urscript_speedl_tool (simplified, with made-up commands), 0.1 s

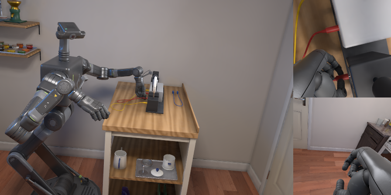R -155 569 1180, 35 91 23, 85 -21 -49, 11, tips 18 28 106, 18 66 108, 6 43 75, -10 40 66, -21 39 60. L 65 761 1995, 39 65 -65, 9 -73 -68, 0, tips 13 -37 106, 18 -57 108, 7 -46 62, -10 -43 56, -22 -42 51. Base. Camera 812, 3 35 94, 100 -9 0

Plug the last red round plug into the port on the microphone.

right: speedl(in_tool([0.000, 0.004, 0.003, 0.00, 0.00, 0.00]), a=5)
right: rq_move(225)
right: set_thumb([0.000, 0.000, 0.000])
right: set_index([0.000, 0.000, 0.000])
right: set_middle([0.000, 0.000, 0.000])
right: set_ring([0.000, 0.000, 0.000])
right: set_little([0.000, 0.000, 0.000])
left: speedl(in_tool([0.019, 0.007, 0.010, 0.05, 0.01, -0.08]), a=5)
left: rq_move(254)
left: set_thumb([0.000, 0.000, 0.000])
left: set_index([0.000, 0.000, 0.000])
left: set_middle([0.000, 0.000, 0.000])
left: set_ring([0.000, 0.000, 0.000])
left: set_little([0.000, 0.000, 0.000])
set_base([0.000, 0.000, 0.00])
